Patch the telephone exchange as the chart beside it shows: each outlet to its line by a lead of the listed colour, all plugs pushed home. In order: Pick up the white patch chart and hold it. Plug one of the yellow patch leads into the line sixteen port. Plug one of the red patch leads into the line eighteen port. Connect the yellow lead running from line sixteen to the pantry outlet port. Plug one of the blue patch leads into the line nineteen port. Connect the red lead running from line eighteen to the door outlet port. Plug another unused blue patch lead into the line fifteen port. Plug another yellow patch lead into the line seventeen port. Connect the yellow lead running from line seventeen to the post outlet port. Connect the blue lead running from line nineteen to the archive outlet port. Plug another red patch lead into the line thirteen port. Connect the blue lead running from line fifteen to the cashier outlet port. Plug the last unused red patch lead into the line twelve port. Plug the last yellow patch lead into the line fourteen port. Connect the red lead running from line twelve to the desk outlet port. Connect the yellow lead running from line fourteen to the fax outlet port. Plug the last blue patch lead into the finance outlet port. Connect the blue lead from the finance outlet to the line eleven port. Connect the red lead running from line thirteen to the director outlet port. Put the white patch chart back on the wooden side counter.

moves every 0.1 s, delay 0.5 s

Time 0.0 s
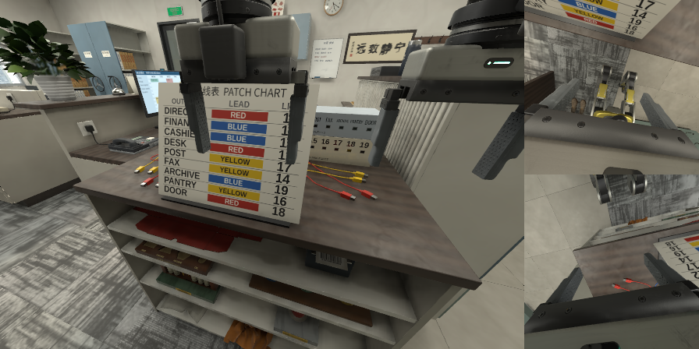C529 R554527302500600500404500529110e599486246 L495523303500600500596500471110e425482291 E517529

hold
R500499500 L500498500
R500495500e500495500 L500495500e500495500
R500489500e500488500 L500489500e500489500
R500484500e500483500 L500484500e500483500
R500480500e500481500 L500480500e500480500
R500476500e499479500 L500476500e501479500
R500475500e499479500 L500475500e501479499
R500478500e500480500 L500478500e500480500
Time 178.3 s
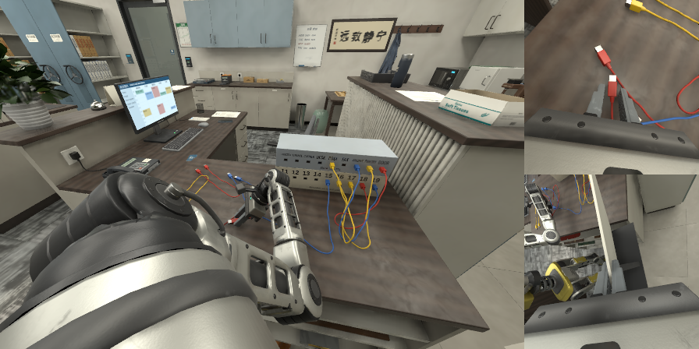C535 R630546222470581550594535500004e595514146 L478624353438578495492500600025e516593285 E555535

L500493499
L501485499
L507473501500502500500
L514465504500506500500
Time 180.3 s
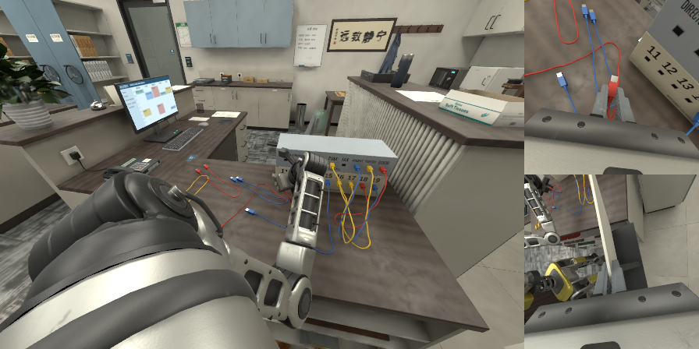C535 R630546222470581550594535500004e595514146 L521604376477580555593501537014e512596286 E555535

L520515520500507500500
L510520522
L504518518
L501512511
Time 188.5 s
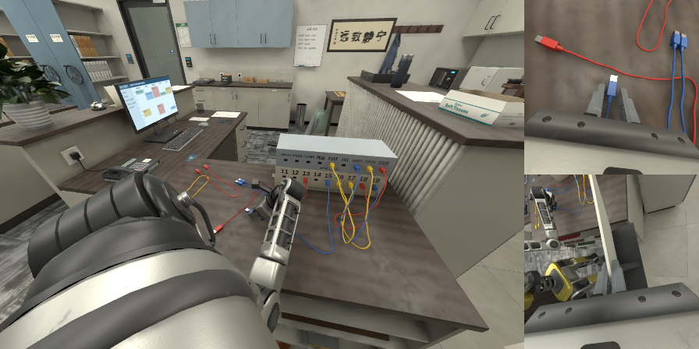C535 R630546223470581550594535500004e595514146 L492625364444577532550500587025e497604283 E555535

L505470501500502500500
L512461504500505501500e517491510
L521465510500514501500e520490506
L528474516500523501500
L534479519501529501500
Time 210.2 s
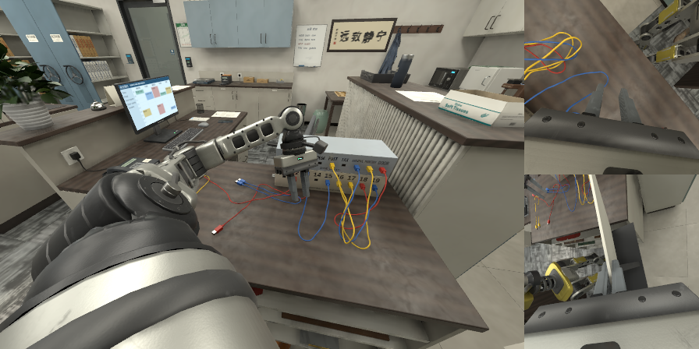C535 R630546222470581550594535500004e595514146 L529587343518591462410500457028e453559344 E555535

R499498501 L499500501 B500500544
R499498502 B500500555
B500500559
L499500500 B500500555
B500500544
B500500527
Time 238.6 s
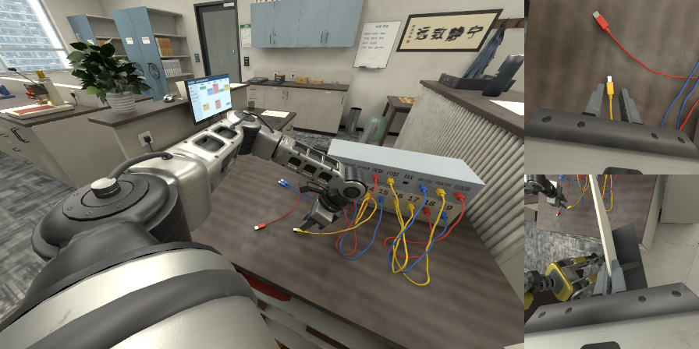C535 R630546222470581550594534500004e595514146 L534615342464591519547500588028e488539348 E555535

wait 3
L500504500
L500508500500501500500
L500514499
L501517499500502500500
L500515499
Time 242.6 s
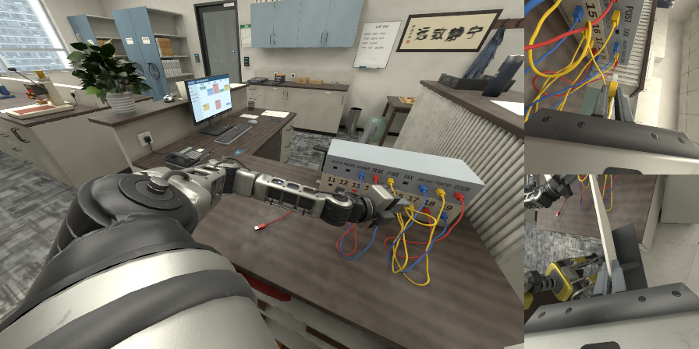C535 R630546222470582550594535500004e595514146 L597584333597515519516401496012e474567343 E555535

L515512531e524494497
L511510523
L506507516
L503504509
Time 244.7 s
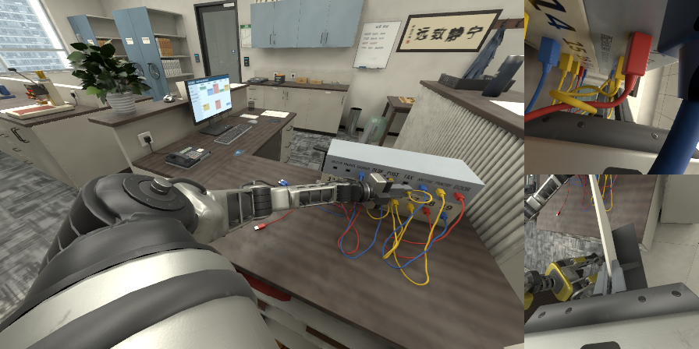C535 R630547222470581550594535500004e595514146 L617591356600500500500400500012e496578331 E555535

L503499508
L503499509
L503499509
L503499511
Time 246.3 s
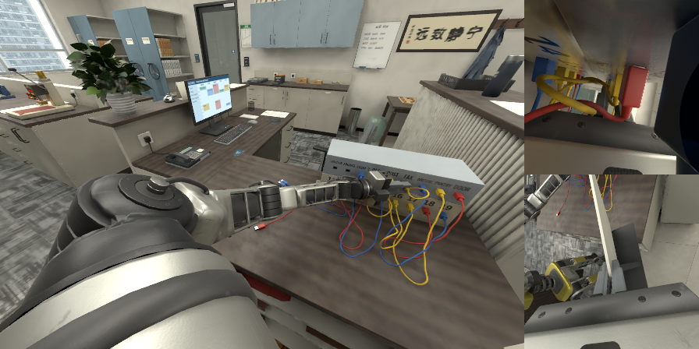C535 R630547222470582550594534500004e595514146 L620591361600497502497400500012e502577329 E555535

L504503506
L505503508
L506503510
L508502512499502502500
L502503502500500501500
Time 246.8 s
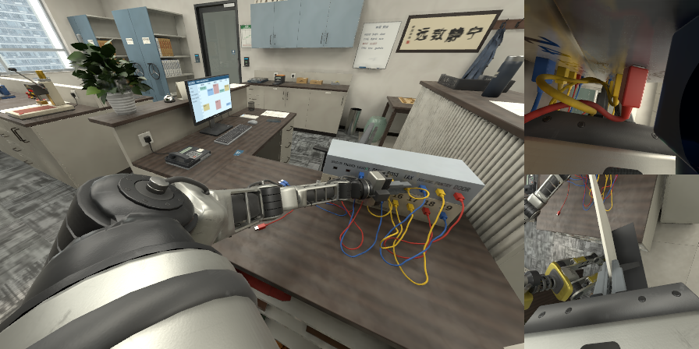C535 R631546222470581550594534500004e595514146 L620591361600497502497400500012e502576329 E555535

L501503502500501501500
hold
hold
hold
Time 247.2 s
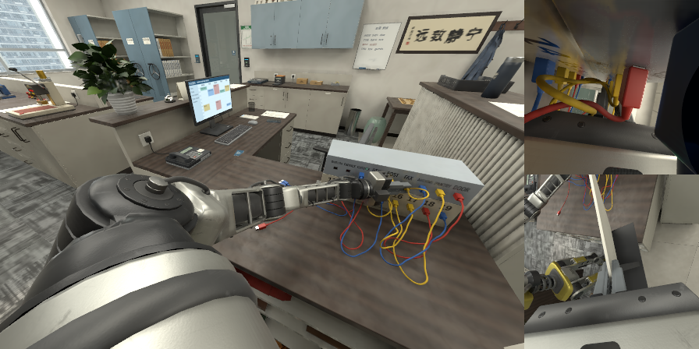C535 R631546222470581550594534500004e596514147 L621591362600497501497400500012e504576329 E555535

hold
L498503496499503502500
L496503491
L495503488
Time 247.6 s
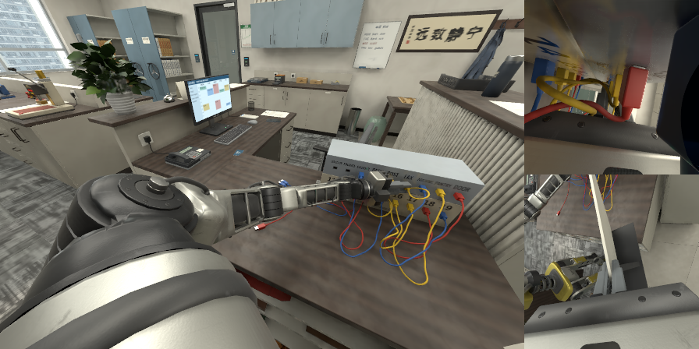C535 R631546222470581550594534500004e595514147 L620591361600497503497400499012e503577329 E555535

L495502488
L496499492500501500500
L497500496
L499500498
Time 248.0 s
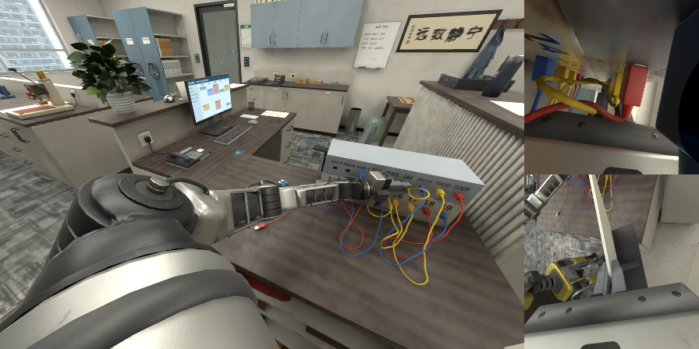C535 R630547222470581550594535500004e595514146 L620591360600497502497400500012e501577329 E555535

hold
hold
hold
hold
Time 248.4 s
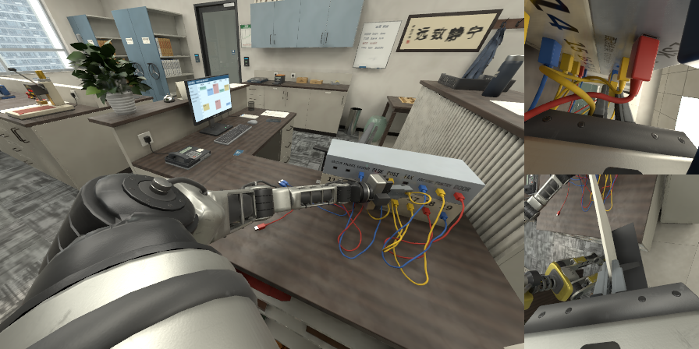C535 R630547222470581550594535500004e595514146 L618592356600499500499400500012e497578330 E555535

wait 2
L495497494
L490494487
L483491478
L478488471
L473488469502500503500
L471491470504501508500
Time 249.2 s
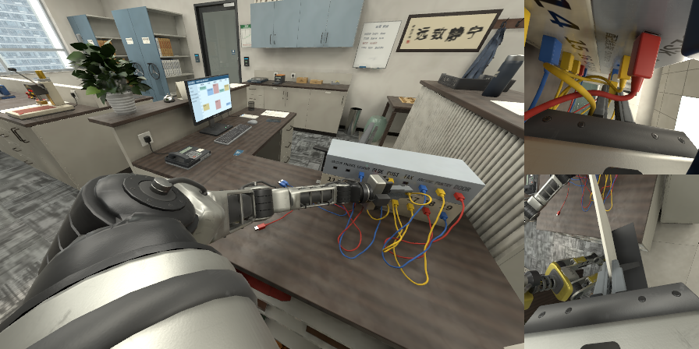C535 R630547222470581550594535500004e595514146 L618592355600499500499400500012e497578330 E555535

L472495476506501515500e473458530
L473500484509501521500e483441533
L474505492510500525500e492436528
L476506497510500526500e499439520
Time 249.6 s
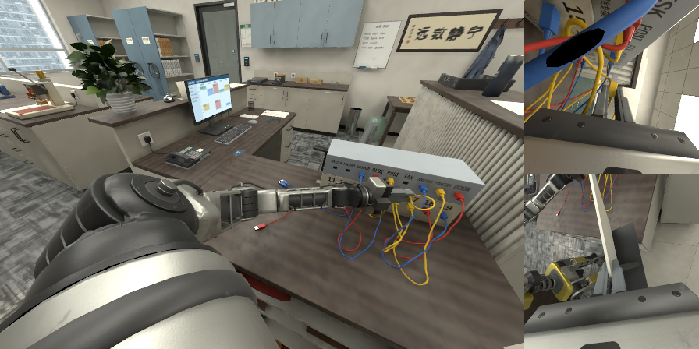C535 R630547222470581550594535500004e595514146 L611588346600499500499400501012e485581332 E555535

L476506499510500526500e502446513
L475506500510500526500
L475506500511501526500
L476505501511501525500
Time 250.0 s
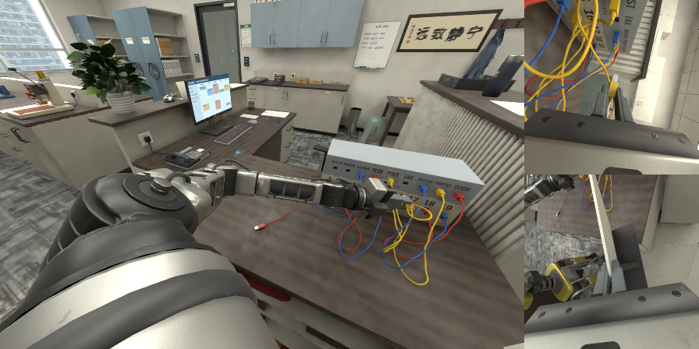C535 R630547222470581550594534500004e595514146 L599586336598520500520402491012e473565343 E555535

L478504501510500525500
L479504501510500525500
L479505502511500525500
L479505504511500525500
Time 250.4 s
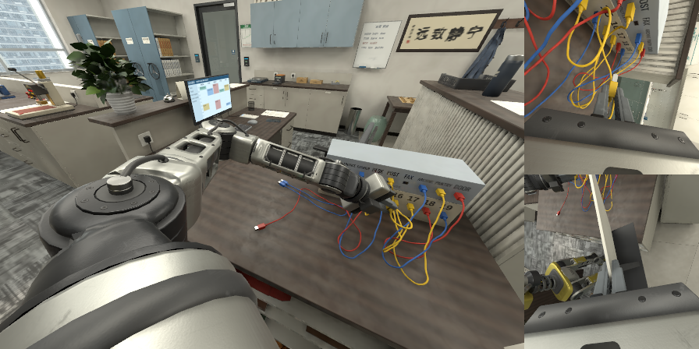C535 R630547222470581550594535500004e595514146 L587589335583555507555420477012e473543349 E555535

L479505505510500525500e526483494
L480505505510500525500
L480506505511500525500
L479507506511500525500
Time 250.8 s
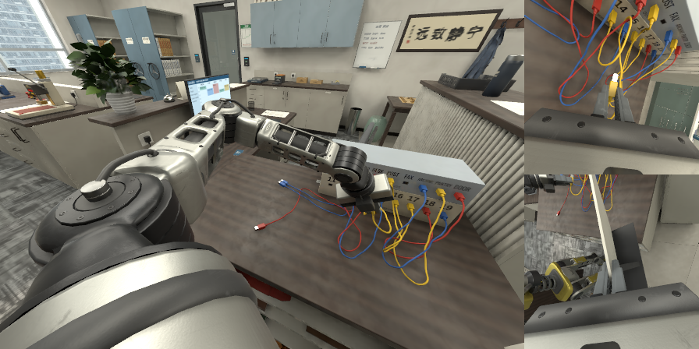C535 R630546222470581550594535500004e595514146 L577591335557580517580450466012e478533349 E555535

L478509508511500525500
L477511508510500525500
L477513509510500525500
L478514511511500524500e527505487
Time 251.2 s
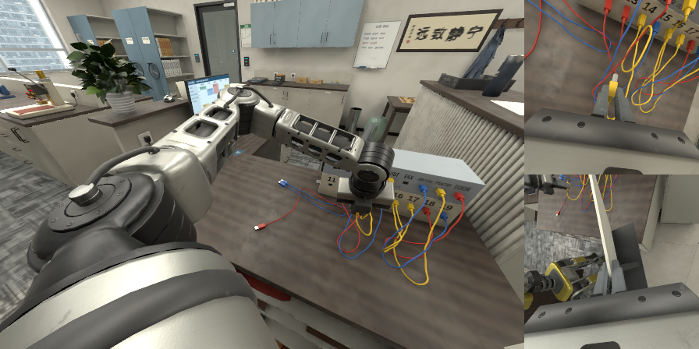C535 R630546222470582550594535500004e595514146 L567594337524592530591489461012e489527347 E555535

L478517513511500524500
L479519514510500524500
L479522515510500524500
L480522516509501522500
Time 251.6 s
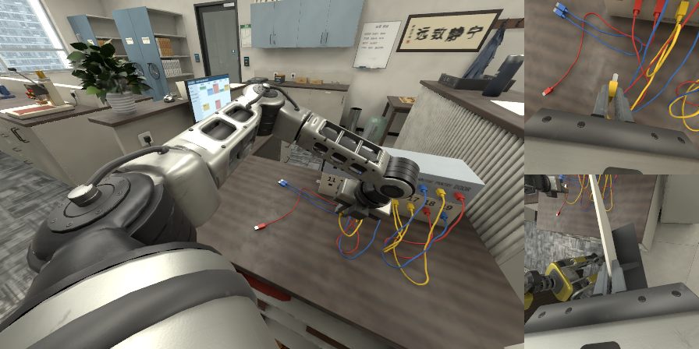C535 R630546222470582550594535500004e595514146 L557598340488588545587531462012e501526343 E555535

L484518513506501514500
L489513509503500507500
L494507504
hold
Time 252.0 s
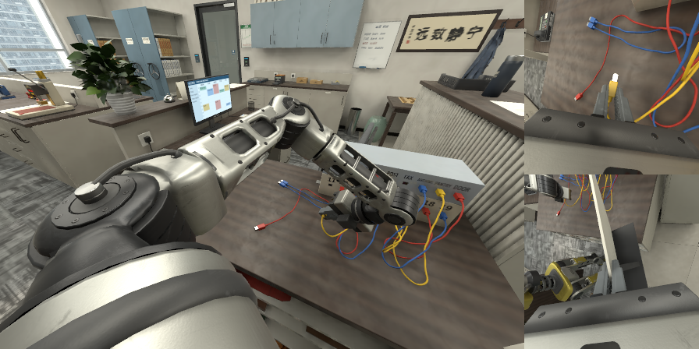C535 R630547222470581550594535500004e595514146 L547606345458570558569566470012e513531337 E555535

L500500500
L500500500500500500500
hold
L500504500
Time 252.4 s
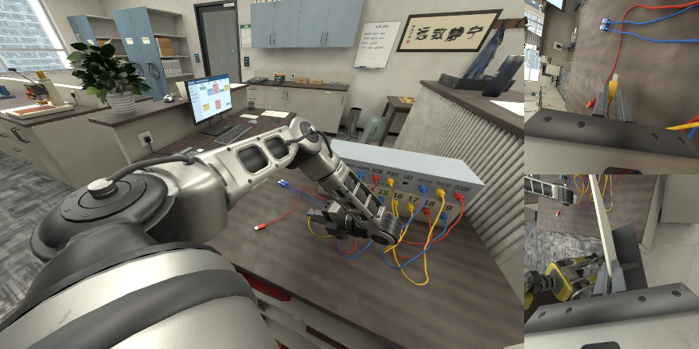C535 R630547222470582550594535500004e595514146 L540614351444552564551583477012e518540333 E555535

L500508501
L500512501
L500515500
L500514500
L500510500e504504496
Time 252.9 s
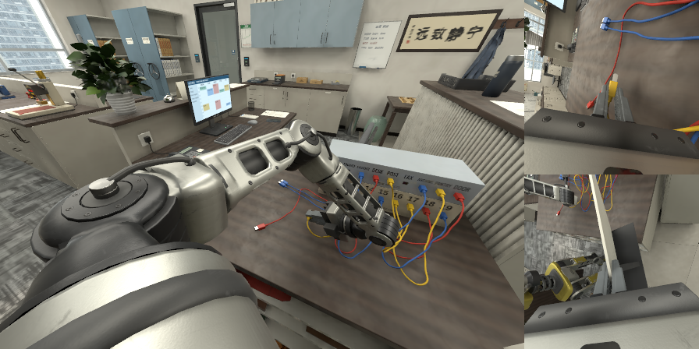C535 R630547222470581550594535500004e595514146 L540615351444552565550583477012e518541333 E555535

hold
L500500500500500500510
L499500500500500500506
hold
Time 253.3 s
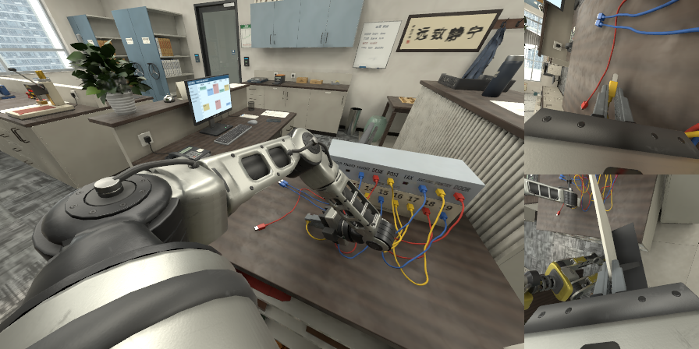C535 R630547222470582550594535500004e595514146 L540621351444552564550583477012e518544332 E555535

hold
hold
hold
L500501500
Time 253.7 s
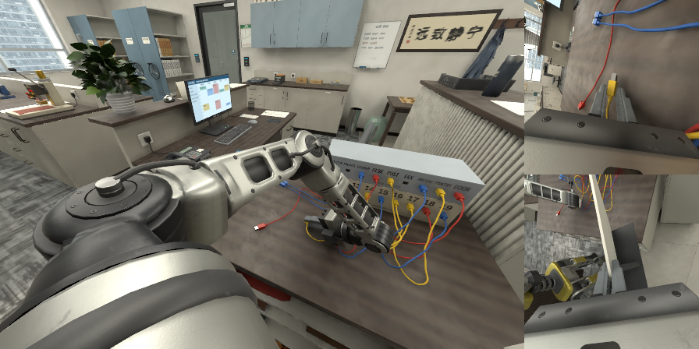C535 R630547222470581550594535500004e595514146 L540622352443551565550584478020e520545331 E555535

L503497497
L506493494500500499511
L507489493501500496500
L506488494501499491500
L505488498501499484500
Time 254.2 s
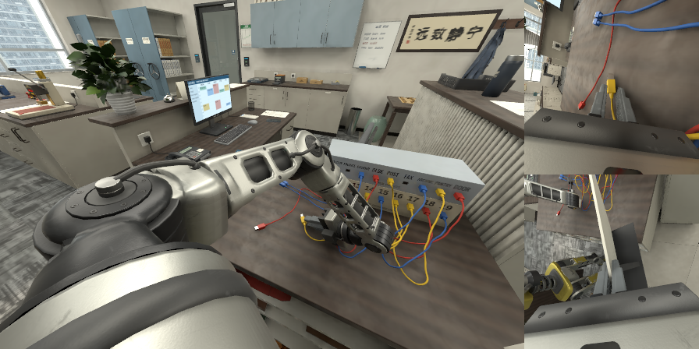C535 R630547222470581550594534500004e595514146 L540622351444551565550583477018e520545331 E555535

L503491500502499479500
L502493502503498476500
L501494503503498476500
L500496503502498476500e475489515
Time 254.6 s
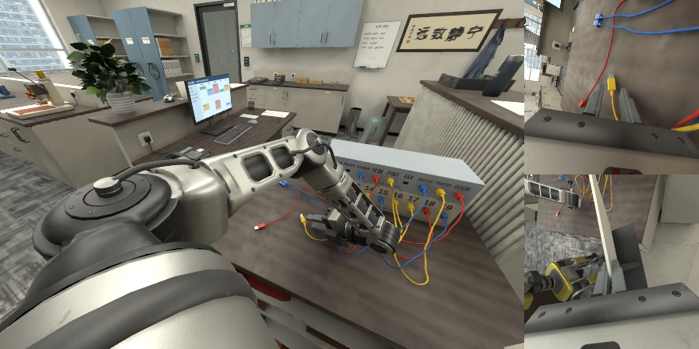C535 R630547222470581550594535500004e595514146 L542619349445552565552582478029e520543331 E555535

L499498503502498475500e474490514
L498500504503498475500
L496501504503498476500e467508515
L495502505502498477500e465511514
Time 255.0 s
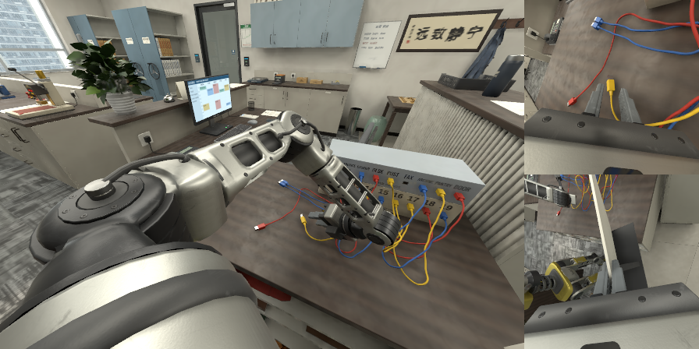C535 R630547222470581550594535500004e595514146 L544615349461565566575564481029e512536337 E555535

Re500500501 L494504505502499479500e469509509
L495503504502499486500e478507506
L495503503501500493500e486506503
L497502502500500497500e489508502
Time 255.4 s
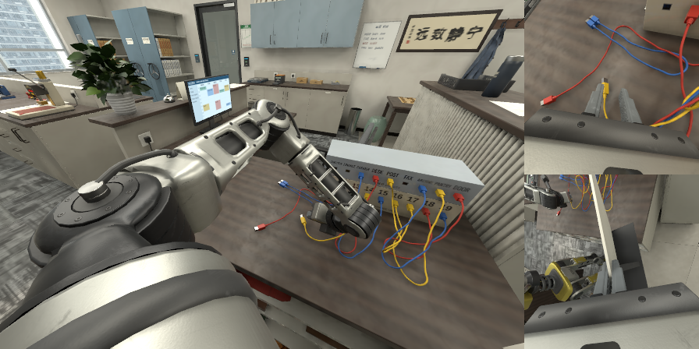C535 R630547222470581550594534500004e595514146 L544614350486572568594532486029e501533344 E555535

L498502501500500498500
hold
hold
hold
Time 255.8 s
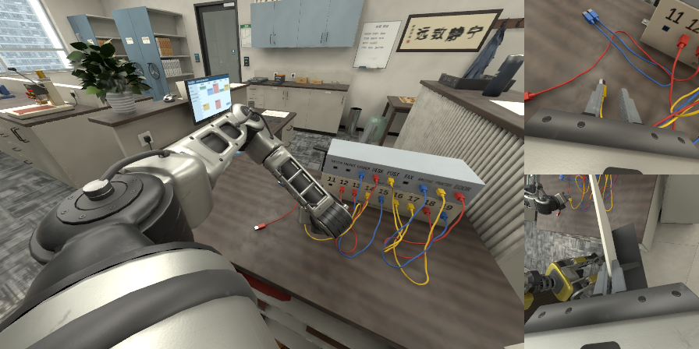C535 R630546222470581550594535500004e595514146 L542615352505572570599505488029e488537348 E555535

hold
hold
hold
hold
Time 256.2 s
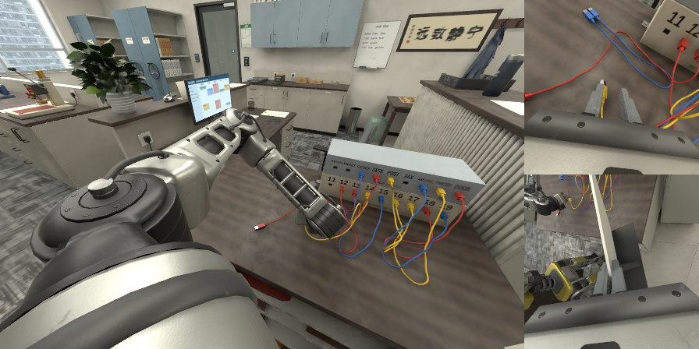C535 R630546222470581550594535500004e595514146 L541615353509571570599499488029e484539348 E555535

L498501501502498500500
L496503502504495500500
L495505503506492500500
L494506503508490499500
L493509502507491500500
L495512502505494500500
L497514502502497500500
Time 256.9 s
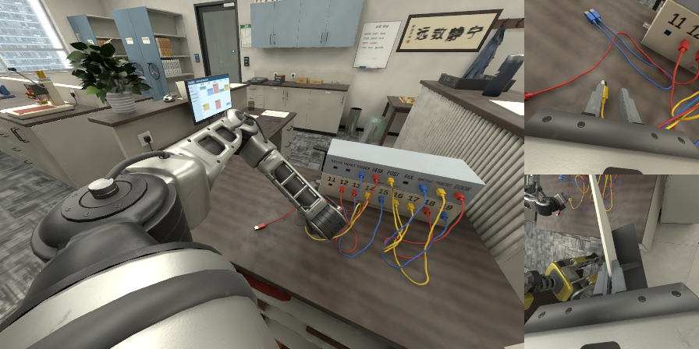C535 R630546222470581550594535500004e595514146 L540616353507570572600500491029e485539348 E555535

L498514501
L500509500500500500500
hold
L500501499
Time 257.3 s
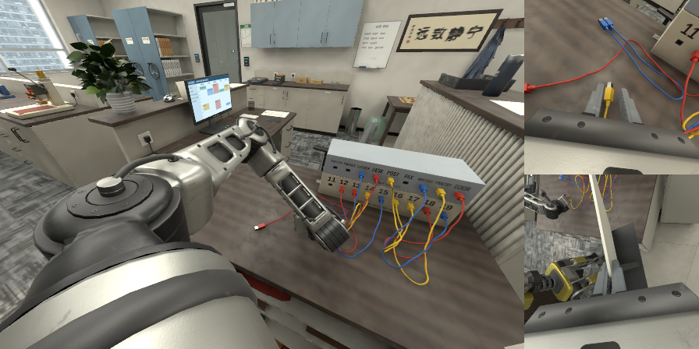C535 R630546222470581550594535500004e595514146 L538619354497562578600500504029e490544347 E555535

L500501500500500500472
hold
hold
L500501500
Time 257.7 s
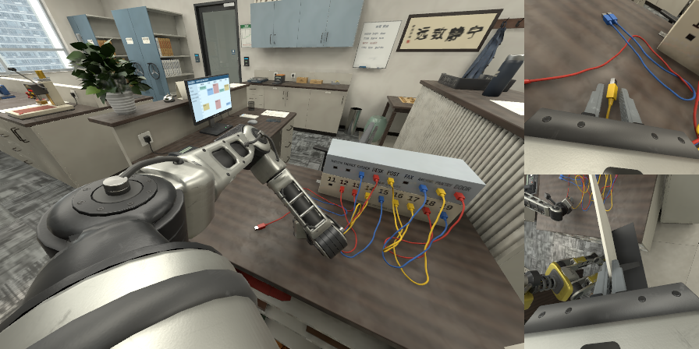C535 R630546222470581550594535500004e595514146 L537624355496561579600500506029e492548345 E555535

hold
hold
L500500500
L501496500
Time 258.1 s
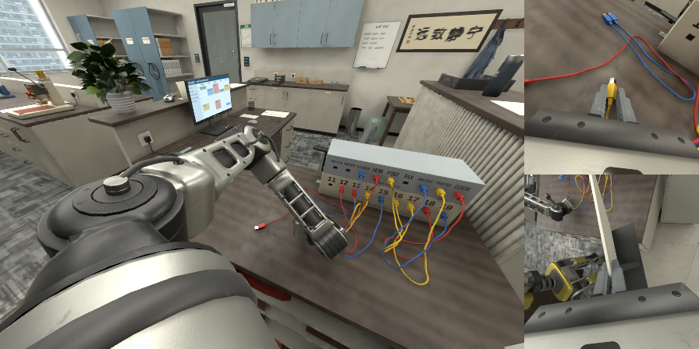C535 R630546222470581550594535500004e595514146 L537624355495561579600500506018e493548345 E555535

L502489499
L502479498e497487503
L503473499e498483503
L503478499
L502487499
L501493500
L500496500
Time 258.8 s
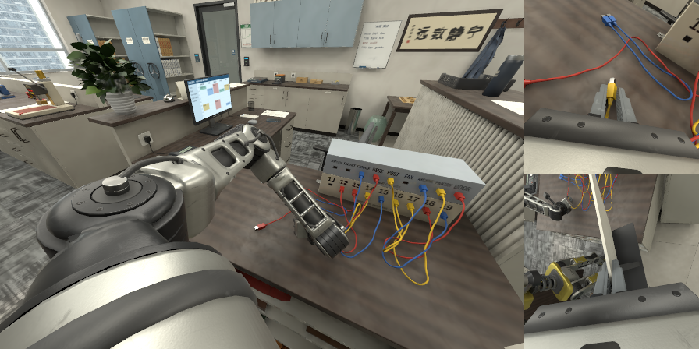C535 R630546222470581550594535500004e595514146 L538622354496561579600500505018e492547346 E555535

hold
L500499500
hold
hold
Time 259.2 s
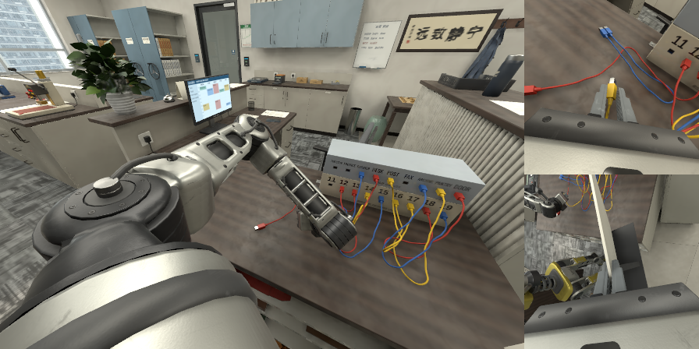C535 R630546222470581550594535500004e595514146 L539613354496561579600500505018e491542347 E555535

hold
hold
hold
L503494497
L508487494
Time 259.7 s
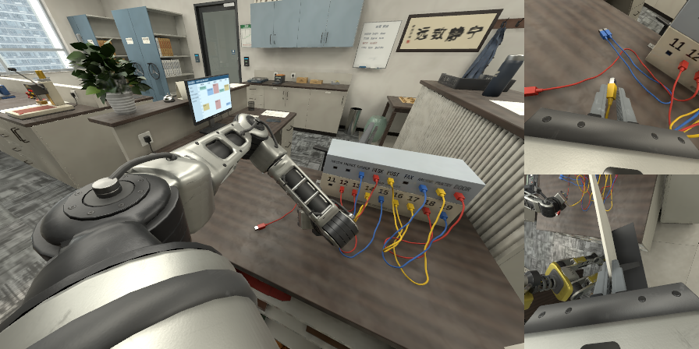C535 R630546222470581550594535500004e595514146 L539612354496561579600500506018e491541347 E555535

L516476489499501497500
L523468485499502495500e510484498
L530466482499504492500
L536469481498505489500
L537476484497506486500
L536483487497508483500
